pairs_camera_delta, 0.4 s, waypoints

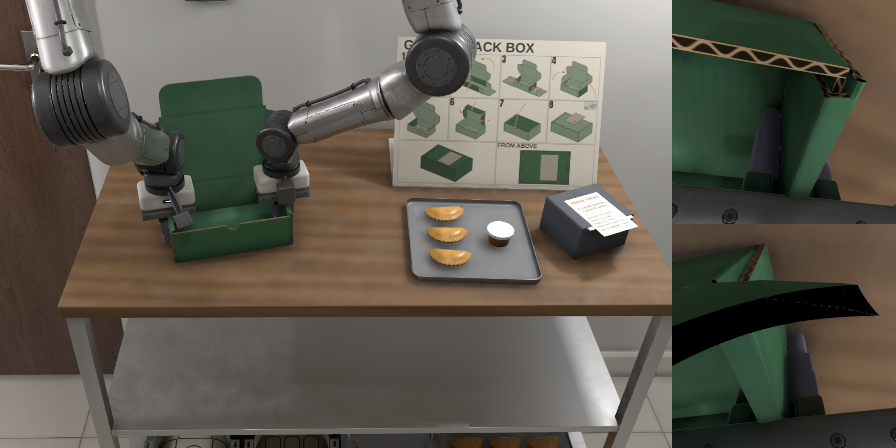R -103 -19 1475, -3 79 61, 96 -15 23, 10. L -305 13 1426, -2 79 61, -96 15 -23, 10. Base. Camera 903, 2 -79 -61

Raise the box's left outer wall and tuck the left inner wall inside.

R: position x=+1 y=+2 z=+2 rotation rx=+0.1 ry=+0.2 rz=-0.1 grip=-1 | L: position x=+0 y=+8 z=+6 rotation rx=+0.0 ry=-0.1 rz=-0.2 grip=-1 | base forward=+0 left=+0 turn_left=+0.0
